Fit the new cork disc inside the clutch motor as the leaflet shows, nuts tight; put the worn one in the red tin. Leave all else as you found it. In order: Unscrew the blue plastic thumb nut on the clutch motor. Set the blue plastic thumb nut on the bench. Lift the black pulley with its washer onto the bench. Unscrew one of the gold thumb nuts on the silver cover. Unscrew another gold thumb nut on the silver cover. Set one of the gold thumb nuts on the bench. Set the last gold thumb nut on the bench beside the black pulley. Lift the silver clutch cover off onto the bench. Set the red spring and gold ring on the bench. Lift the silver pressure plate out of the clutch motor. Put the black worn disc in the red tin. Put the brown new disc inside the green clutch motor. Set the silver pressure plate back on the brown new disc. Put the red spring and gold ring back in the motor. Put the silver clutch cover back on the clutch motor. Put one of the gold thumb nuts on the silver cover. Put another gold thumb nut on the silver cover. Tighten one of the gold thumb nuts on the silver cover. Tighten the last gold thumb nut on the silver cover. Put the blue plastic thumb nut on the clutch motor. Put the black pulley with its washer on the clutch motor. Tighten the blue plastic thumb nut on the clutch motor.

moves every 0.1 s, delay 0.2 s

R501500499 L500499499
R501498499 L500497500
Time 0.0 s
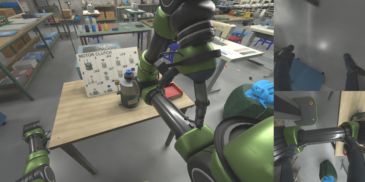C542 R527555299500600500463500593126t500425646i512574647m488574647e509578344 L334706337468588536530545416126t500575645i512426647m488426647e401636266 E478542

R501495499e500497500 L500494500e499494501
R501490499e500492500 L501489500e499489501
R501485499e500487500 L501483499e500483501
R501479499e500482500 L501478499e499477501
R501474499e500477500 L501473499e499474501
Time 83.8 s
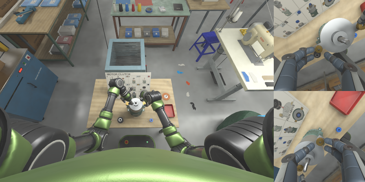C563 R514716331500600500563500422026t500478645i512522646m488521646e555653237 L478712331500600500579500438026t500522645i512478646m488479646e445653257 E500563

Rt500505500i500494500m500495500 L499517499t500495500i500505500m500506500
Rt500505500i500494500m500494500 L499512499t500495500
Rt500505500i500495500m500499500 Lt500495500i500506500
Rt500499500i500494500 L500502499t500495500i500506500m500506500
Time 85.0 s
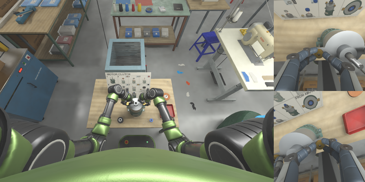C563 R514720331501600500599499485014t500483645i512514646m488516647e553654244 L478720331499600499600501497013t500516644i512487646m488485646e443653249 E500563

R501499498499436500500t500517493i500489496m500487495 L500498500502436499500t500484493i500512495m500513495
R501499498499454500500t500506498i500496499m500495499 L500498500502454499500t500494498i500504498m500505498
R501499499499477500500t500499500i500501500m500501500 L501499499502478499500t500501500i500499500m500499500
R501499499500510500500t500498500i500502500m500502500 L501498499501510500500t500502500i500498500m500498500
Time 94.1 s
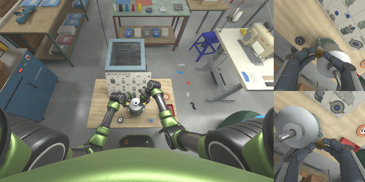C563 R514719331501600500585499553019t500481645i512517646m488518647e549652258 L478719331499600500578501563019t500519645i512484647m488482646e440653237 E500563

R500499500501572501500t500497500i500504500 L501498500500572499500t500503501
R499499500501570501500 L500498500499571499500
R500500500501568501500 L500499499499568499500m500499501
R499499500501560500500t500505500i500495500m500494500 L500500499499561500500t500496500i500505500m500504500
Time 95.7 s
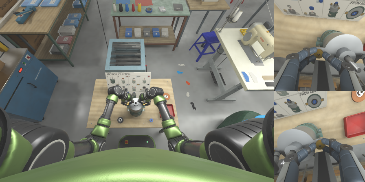C563 R514720331501600500600499497013t500484645i512514646m488514646e552654245 L478720331499600499600501509013t500516645i512486646m488486646e443654247 E500563

R501499498499446500500t500510496i500493498m500492497 L500499499502446499500t500490496i500508497m500507497
R501499498499467500500t500501500i500500501m500499500 Lt500499500i500500501m500500501
R501498499499497500500t500499500i500502500m500501500 L501499499501498500500t500501500i500498500m500498500
R501498499500527500500t500498500i500502500m500503500 L501498498501527500500t500502500i500498500m500498500
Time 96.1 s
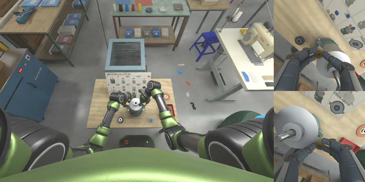C563 R514720330500600500577500564014t500484645i512514646m488515646e549652257 L478719331500600499569501572014t500516645i512486646m488485646e440653237 E500563

R500498499500550500500t500497499i500503499m500503499 L501498498500550500500t500503499i500497499m500497499
R500498499500564500500t500495500i500506500m500506500 L501498498500563500500t500505500i500493500m500494500
R500498500500570500500t500494500i500507500 L501498499500570500500t500506500
R500499500501572500500t500496501 L501498499500572499500
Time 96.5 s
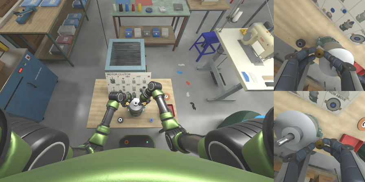C563 R514719331501600500592499539021t500480645i512517646m488518646e550653255 L478719331499600500587501549021t500520645i512483646m488482646e441653238 E500563

R500499500501571500500t500499500 L500498500500571499500t500502500
R499499500501568501500i500501500 L500499500499568499500
R499499500502561501500t500504500i500497500m500496500 L500500499499562500500t500497500i500504500m500503500
R499500500502543501500i500496500 L500500499499544500500t500496500i500505500m500504500
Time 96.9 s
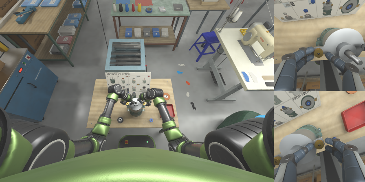C563 R514719331502600499591498459030t500476645i512523646m488522646e553654243 L478719331499600501596501471030t500525645i512477647m488478646e443653250 E500563

Rt500504500m500495500 L500500499i500505500
Rt500504500i500496500m500495500 L500500499t500496501i500505500m500504501
R500500498500498500500t500504500i500496500m500495500 L500500499500498500500t500496501i500505500m500504501
R499500498500480500500t500504500i500496500m500499500 L500500499500480500500t500496500i500505500m500505500
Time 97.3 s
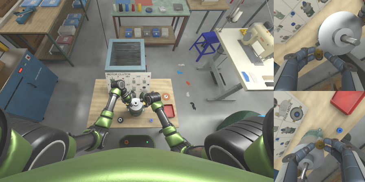C563 R514719331500600500563500423022t500480645i512520646m488518646e555653237 L478719330500600500572500430023t500521645i512482647m488481646e446652259 E500563

R500500498500461500500t500499500i500496500m500501500 L500500499500460500500t500494500i500501500m500500499
R500500498500444500500t500499500i500496501 L500500499500444500500t500498499i500502499m500503499
R500500498500434500500i500496500 L500500499500434500500t500491496i500508497m500509497
R499499499500429501500i500495500 L500500500501429500500t500483492i500514494m500515494
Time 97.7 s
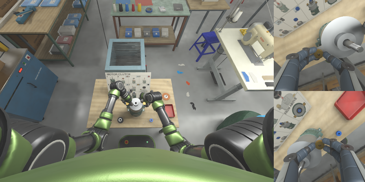C563 R514720331501600499581499441018t500481646i512516646m488517647e554653238 L478719331500600500587500451017t500517646i512485647m488483647e445653257 E500563

R499499499500427501500t500506498i500496498m500495498 L500499499501427500500t500479490i500517493m500518493
R499499499499429501500t500514495i500490496m500489497 L500499499501429499500
R499499498499432501500t500521491i500484493m500484494 L499499499501432499500m500516494
R500498498499444501500t500521491i500484493 L500499499502444499500
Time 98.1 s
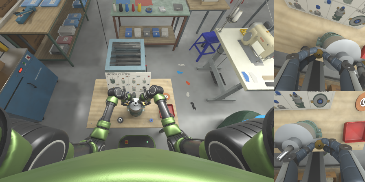C563 R514720331501600500599499516017t500480645i512514647m488516646e551653248 L478720331498600499596502527013t500516645i512486646m488485646e442654244 E500563

R500498498499464500500t500519492m500487495 L500499499502464499500
Rt500516494i500487495m500488496
Rt500513495i500488495m500490496
Rt500515494i500486495m500488496
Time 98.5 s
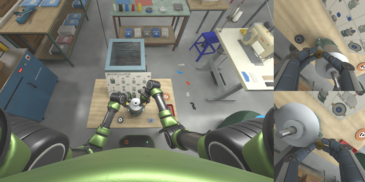C563 R514720330500600500573500568014t500483645i512514646m488515646e549652259 L478719331500600500565501576013t500516645i512486646m488485646e440653236 E500563

Rt500517493i500485494m500486495
Rt500515494i500487495m500488496 Lt500484493i500512495m500513495
R500499498500501500500t500506498i500495498m500495498 Lt500494498i500505499m500505499
R500498499500504501500t500499500i500501500m500501500 L501499499500503500500t500501500i500499500m500499500
R500498499500520500500t500498500i500502500m500502500 L501498498500520500500t500502500i500498500m500498500
R500498499500540500500t500497500i500503500m500503500 L501498498500540500500t500503500i500497500m500497500
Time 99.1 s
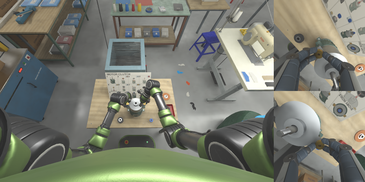C563 R514720330501600500572500570015t500482645i512514647m488515646e548652260 L478719331500600500563500577014t500516645i512486646m488485646e440653236 E500563

R500498499501558500500t500496500i500504500m500503500 L501498498500557500500t500503500i500497500m500496500
R500498499501567500500t500495500i500507500m500505500 L501498499500566500500t500506500i500494500m500494500
R500498500501570501500t500497500 L501498499500571500500t500506500
R500499500501571501500 L501498500500572499500t500503500i500496500
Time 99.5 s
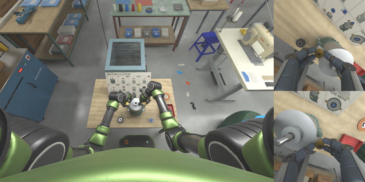C563 R514719330501600500591499540022t500479645i512517647m488519647e550653254 L478719331499600500586501551021t500520645i512483646m488482647e441653239 E500563

R500499500501570501500 L500499500500571499500
R500500500501567500500 L500499500499567499500t500499500
R499500501502555501500t500504501i500494500m500495500 L500499499499555500500t500496500i500505500m500505500
R498500500502534501500 L500500498499535500500i500505500
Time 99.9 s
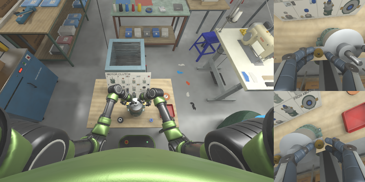C563 R514719331501600499592499462029t500476645i512523647m488523647e553654242 L478719331499600501596501473030t500525645i512478647m488477647e444653251 E500563

Rt500504500i500494500m500495500 Lt500496500i500505500m500505500
Rt500506500i500494500m500495500 L500500499t500496500i500505500m500505500
R500500499500492500500t500506500i500494500m500494500 L500500499500491500500t500496500i500505500m500505500
R500500499500473499500t500505500i500499500m500499500 L500500500500472500500t500496501i500501500m500501500
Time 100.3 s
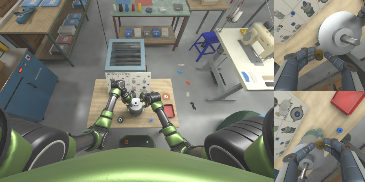C563 R514719331500600500564500423021t500480646i512518647m488519647e555653237 L478719330500600500572500431022t500521645i512482647m488482647e446652259 E500563

R500500499500454499500t500506497i500494497m500494497 L500500500500453500500t500496500
R500500498500439500500t500514493i500488495m500488495 L500500500500439500500t500497499i500504499m500505499
R500500498500432501500t500521489i500482492m500483493 L500500499500432500500t500489495i500510497m500512496
R500499498499428501500i500485494 L500500499501428500500t500482491i500516494m500517493
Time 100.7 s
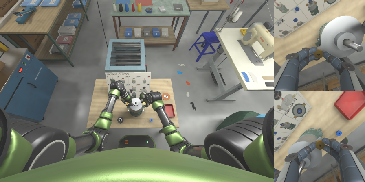C563 R514719331501600500579499439016t500483646i512516647m488517647e554653239 L478719331500600500586500449017t500518646i512484647m488483647e445653256 E500563

R500499498499427501500 L500500499501428500500t500480490i500516493m500517493
R500499498499429501500i500485494 L500499499502430499500
R501499498499434501500t500517493i500487495m500487495 L500499499502434499500t500483493i500513495m500514495
R501499498499452501500t500507497i500495498m500495498 L501499499502452499500t500493497i500505498m500506498
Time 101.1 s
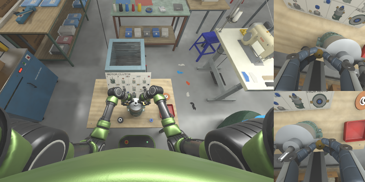C563 R514720331501600500599499513013t500484645i512514646m488515646e551653249 L478720331498600499597502525013t500516644i512487646m488486646e442654243 E500563

R501499499499474500500t500499500i500501500m500501500 L501499499502475499500t500501500i500499500m500499500
R500498499499507500500t500498500i500502500m500502500 L501498499501507500500t500502500i500498500m500498500
R500498499499535500500t500497500i500503500m500503500 L501498498500535500500t500503500i500497500m500497500
R500498499500556500500t500497500i500504500m500503500 L501498498500555500500t500503500i500496500m500496500
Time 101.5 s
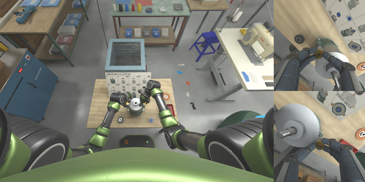C563 R514720330500600500574500567016t500483645i512515646m488516646e549652259 L478719331500600500566500575015t500517645i512485646m488485647e440653236 E500563

R500498499500566500500t500495500i500507500m500505500 L502498499500566500500t500506500i500493500m500493500
R500498499500570500500 L502497500500570499500t500506500m500495500
R500499500501571500500 L501498500500572499500t500502501
R500499500501570500500 L500499499500571499500
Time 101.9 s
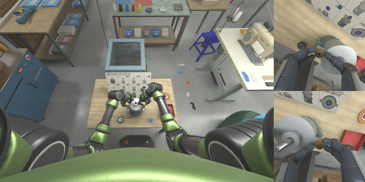C563 R514719331501600500597499523024t500479645i512519646m488520646e550653252 L478719330499600500594501535024t500522645i512481646m488480647e441654241 E500563

R500500500502567500500 L500499499500568500500
R499499500502557501500t500504501i500495500m500495500 L500499499499557500500t500495500i500504500m500505500
R499500500502536501500 L500500499499537500500t500495500
Rt500504500m500495500 Lt500495500i500504500m500505500
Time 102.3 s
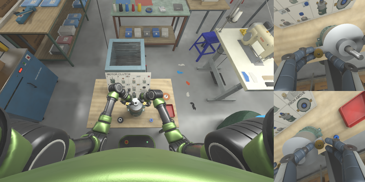C563 R514719331502600498584498446030t500476645i512523646m488523647e554654240 L478719331499600501590501457030t500524646i512477646m488478647e444653254 E500563

Rt500505500i500495500m500495500 Lt500495500i500504500m500505500
R499500498500493500500t500505500i500495500m500501500 L500500499500493500500t500495500i500504500m500502500
R499500498500475500500t500505500i500495500m500501500 L500500499500474500500t500495500i500504500m500500499
R500500498500456500500t500501500i500499500m500498500 L500500500500455500500t500500499i500501500m500500499
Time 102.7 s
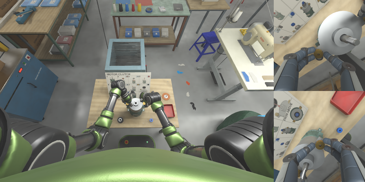C563 R514719331500600500563500423020t500481645i512518646m488518647e555653237 L478719330500600500571500430019t500518646i512482646m488482647e446652259 E500563

R500500498500441500500t500508497i500494498m500492498 L500500500500440500500t500492496i500505498m500508497
R499500498500432500500t500516492i500488495m500486495 L500500500500433500500t500484493i500511496m500514496
R499500498500428501500t500522489i500485494m500484494 L500500500501429500500t500478490i500515494m500517494
R500499498499428501500i500486494 L500499500501428499500
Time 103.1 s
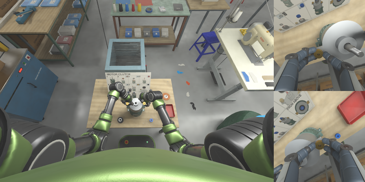C563 R514719331501600500588499453017t500482646i512515647m488517647e553654240 L478719331499600500593501464016t500517645i512484646m488483646e444653253 E500563

R501499498499430501500m500484494 L499499499502430499500
R501499498499434500500i500485494 L499499499502434499500
R501499498499449500500i500486494 L500499499502450500500t500480491
R501499498499470500500 L500499499501471500500
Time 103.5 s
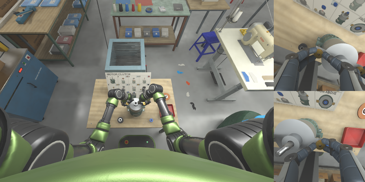C563 R514720331501600501595499531013t500484645i512514646m488516646e550653252 L478719331499600499590501543013t500515645i512485646m488485646e441654241 E500563

Rt500519491m500485494 L500499499501488500500
Rt500514494i500490496m500489496
Lt500483493i500511496m500513496
hold
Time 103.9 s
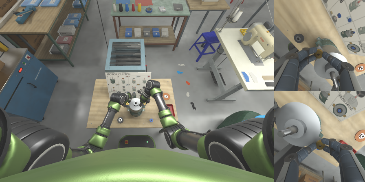C563 R514720330500600500572500569013t500484645i512514646m488516646e549652259 L479719331500600500563500577013t500515645i512485646m488485646e440653236 E500563

Rt500509497i500493498m500493498 Lt500489495i500507497m500509497
R501499499500501500500t500502499i500498499m500498499 L500499498500501500500t500497499i500502499m500502499
R501499499500508500500t500499500i500501500m500501500 L500499498500508500500t500501500i500499500m500499500
R501499499500526500500t500498500i500502500m500502500 L500499498500526500500t500502500i500498500m500498500
R500498499500546500500t500497500i500504500m500503500 L501499498500546500500t500503500i500497500m500497500
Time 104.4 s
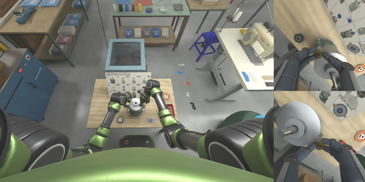C563 R514719330500600500572500570015t500483645i512514646m488517646e548652260 L478719331500600500563500578015t500516645i512485646m488484646e440653236 E500563

R500498500500561500500t500495500i500507500m500505500 L501498498500561500500t500505500i500495500m500494500
R500498500500568500500t500495500i500507500 L502498499500568500500t500505500i500495500
R500498500501571500500 L501498499500571499500t500504500
R499499500501571500500i500502500 L501498500500572499500t500502500
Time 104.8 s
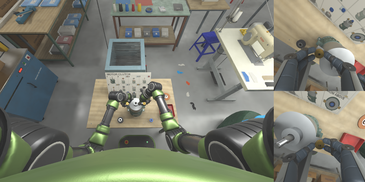C563 R514719331501600500594499535023t500479645i512518646m488520647e550653254 L478719331499600500589501546022t500521645i512481646m488481646e441654240 E500563

R499499500502569501500 L500498499500570499500
R499499500502565501500t500501500i500499500m500498500 L500499499499566500500t500499500i500500501m500502500
R499499500502549501500t500504500i500496500m500495500 L500500499499549500500t500495500i500504500m500505500
R499500500 L500501499499528500500i500504500
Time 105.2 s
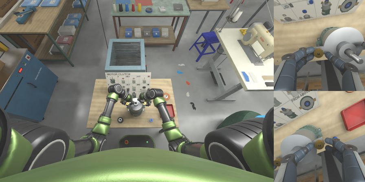C563 R514719331501600499590498456030t500476645i512523646m488523647e553654242 L478719331499600501594501467029t500524645i512478646m488478647e444653252 E500563

Rt500504500i500496500m500495500 Lt500495500i500505500m500505500
Rt500504500i500496500m500495500 Lt500495500i500504500m500505500
R500500498500486500500t500504500i500496500m500499500 L500500499500485500500t500495500i500504500m500501500
R500500498500465500500t500504500i500496500 L500500499500465500500t500495500i500505500
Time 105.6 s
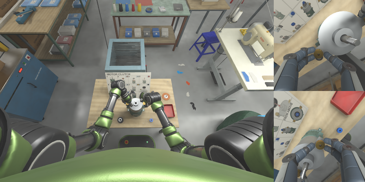C563 R514719331500600500564500423022t500480645i512519646m488518647e555653237 L478719330500600500572500431021t500519645i512481646m488482647e446652259 E500563

R500500498500446500500t500499500i500496500 L500500500500446500500t500496498i500503499m500504498
R499500498500435500500i500495500m500501500 L500499500500435500500t500489495i500508497m500511496
R499499498500430500500i500495500 L500499500500430500500t500482491i500513494m500516494
R499499499500427501500t500505498i500498499m500496499 L500499500501428500500t500480490i500515494m500516494
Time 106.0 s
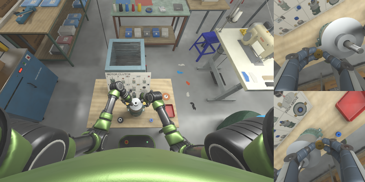C563 R514719331501600500583499445018t500481646i512515646m488518647e554654239 L478719331499600500589501455016t500517646i512484647m488483647e444653255 E500563

R499499499499428501500t500514495i500492496m500490496 L500499500501429499500
R499499499499431501500t500521491i500486493m500484494 L499499499502431499500
R500498498499441501500t500514494i500490496m500490496 L499498499502440499500t500487495i500510497m500510497
R500498498499461500500t500502500i500498500m500499500 L500498499502461499500t500497499i500502499m500502499
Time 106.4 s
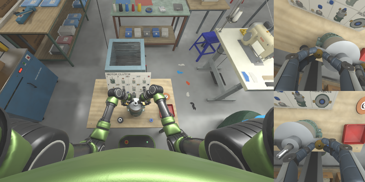C563 R514720331501600501597499522017t500481645i512514646m488515646e551653251 L478720331499600499594502533013t500515644i512485646m488485646e442654242 E500563

R500498498499487500500t500497501i500502501m500503501 L500498499502487500500t500501500i500499500m500499500
R500498499500519500500t500495501i500503501m500504501 L500498498501519500500t500502500i500498500m500498500
R500498499500544500500t500495500i500504500m500504500 L501498498500544501500t500503500i500497500m500497500
R500498500500561500500t500495500i500504500m500505500 L501498498500561500500t500504500i500494500m500495500
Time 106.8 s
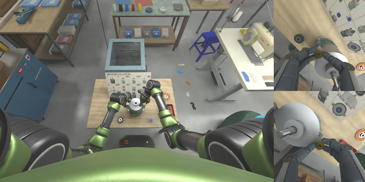C563 R514719330500600500574500568018t500481645i512515647m488517646e548652259 L478719331500600500566500576016t500517645i512484646m488484646e440653236 E500563

R500498500500569500500t500498500i500507500 L501498499500569500500t500505500m500495500
R500498500501571500500i500505500 L501498499500572499500t500505500m500496500
R500499500501572500500 L501498500500572499500t500502500i500498500
R500499500501569500500 L500499499499569499500
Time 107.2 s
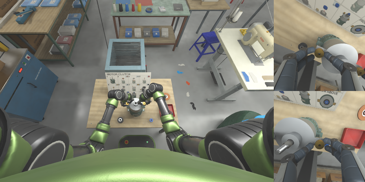C563 R514719331501600499599499516028t500476646i512520647m488522647e551653251 L478719331499600500596501528025t500522645i512479646m488480646e442654242 E500563

R499500500502566501500t500502500i500497500m500498500 L500499499499566500500i500501500m500501500
R499500500502549501500t500505500i500494500m500494500 L500500499499549500500t500496500i500504500m500504500
R498500499502528501500t500505500 L500500499499529500500
R499500499t500505500i500494500m500494500 Lt500496500i500504500m500504500
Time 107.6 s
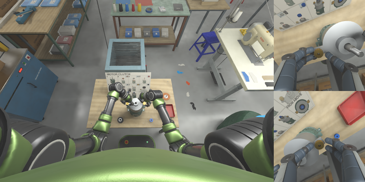C563 R514719331501600498580498440029t500476646i512523647m488523647e554654240 L478719331500600501587501450029t500524645i512478646m488478646e445653255 E500563

R500500499501502500500t500505500i500494500m500497500 L500500499500502500500t500496500i500504500m500504500
R500500499500485500500t500505500i500494500m500500499 L500500499500485500500t500496500i500504500m500504500
R500500498500465500500t500502499i500498499m500497499 L500500499500464500500t500496500i500504500m500501500
R500500498500446500500t500510496i500492496m500491497 L500500500500446500500t500496500i500499500m500499500
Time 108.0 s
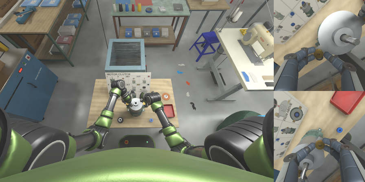C563 R514719331500600500563500422018t500482646i512516647m488518647e555653237 L478719330500600500571500430020t500519645i512482646m488482646e446652259 E500563

R499500498500435500500t500516493i500488494m500486495 L500500500500435500500t500494497i500505498m500506498
R499499498500430501500t500518492i500487495m500486495 L500500500501430500500t500486494i500511496m500512496
R499499498499427501500t500519491i500487495m500486495 L500499499501427500500t500480491i500516494m500517494
R500499498499428501500t500521490i500485494m500484494 L500499499501428499500t500481491m500515494
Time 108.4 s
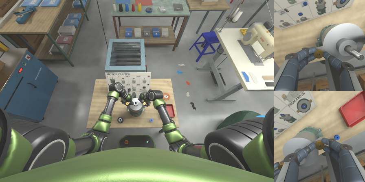C563 R514720331501600500592499461015t500483645i512514646m488516646e553654241 L478719331499600500596501472016t500517645i512484646m488483646e444653252 E500563

R500499498499431500500 L500499499501431499500t500481491
R501498498499441501500t500520491 L500499499502440499500
R501498498499460500500 L500499499502460499500
hold
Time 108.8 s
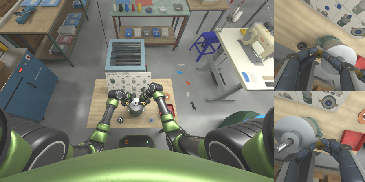C563 R514720330501600500591499541014t500484645i512513646m488515646e550653254 L478719331499600499586501551013t500516644i512486646m488485646e441653240 E500563

L501499499501493500500
Lt500485494i500511496m500511496
Lt500487495i500509497m500509497
hold
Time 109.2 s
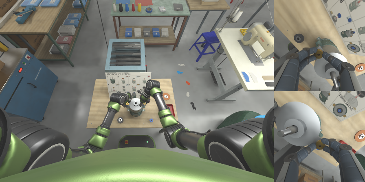C563 R514719330501600500572500570014t500484645i512514646m488515646e548652260 L478719331500600500564500577013t500516644i512486646m488485646e440653236 E500563

Rt500518492i500486494m500486494 Lt500488496i500509497m500509497
Rt500508497i500494498m500493498 Lt500495498i500504499m500504499
R500499499500502500500t500499500i500501500m500501500 L500499498500501500500t500501500i500500499m500500499
R500498499500517500500t500498500i500502500m500502500 L500499498500516500500t500502500i500499500m500499500
R500498499501537500500t500497500i500503500m500502500 L500498498500536500500t500503500i500497500m500497500
R500498499501555500500t500497500i500504500m500503500 L501498498500555500500t500503500i500496500m500496500
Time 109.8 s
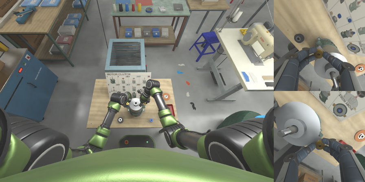C563 R514719330501600500572500569017t500482645i512515647m488517647e548652260 L478719331499600500564500577016t500517645i512484646m488484646e440653236 E500563

R500498500501565501500t500495500i500507500m500505500 L501498498500565500500t500504500i500494500m500494500
R500498500501570501500 L502498499500570499500t500505500
R500498500501572501500 L501498500500572499500t500503500
R500499500501570500500 L501498500500571499500
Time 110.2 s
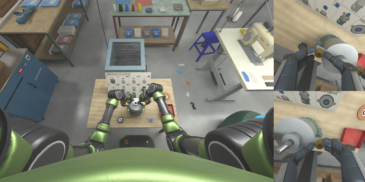C563 R514719331501600500599499516026t500478645i512520647m488521647e550653252 L478719330498600500596502528025t500522645i512480646m488479646e441654241 E500563

R500499500501567501500 L500499499499568499500i500499500
R499500500502558501500t500504501i500495500m500495500 L500499499499559500500t500496500i500504500m500504500
R499500500502539501500 L500500499499539500500
Rt500504500i500495500m500495500 L500500499m500504500
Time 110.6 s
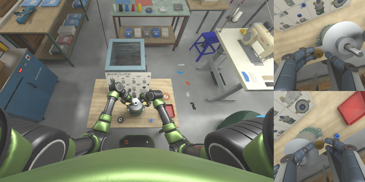C563 R514719331501600499580498440029t500476645i512523647m488523647e554654240 L478719331500600501587501450029t500524645i512478646m488478646e444653253 E500563

R499500499t500505500i500495500m500495500 Lt500496500i500504500m500504500
R499500499500495500500t500506500i500495500m500494500 L499500499500495500500t500496500i500504500m500504500
R499500498500475500500i500495500m500499500 L500500499500475500500i500504500m500504500
R500500498500455500500t500501499i500499499m500498499 L500500500500455500500t500496500i500499500m500499500
